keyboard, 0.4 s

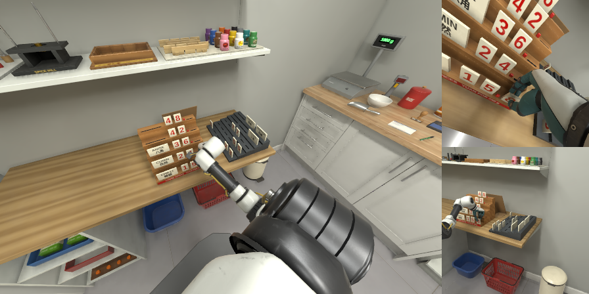R -91 619 516, -4 100 6, -41 -7 91, 14, tips 15 33 124, 24 61 126, 7 61 125, -10 42 59, -22 41 53. Base. Head -45 46. Camera 686, 0 72 70, 100 0 0

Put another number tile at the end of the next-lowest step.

> d4 r32 w3 e3 z4 thumb 0 -2 0 index 0 2 0 ring 0 0 2 little 0 -1 4
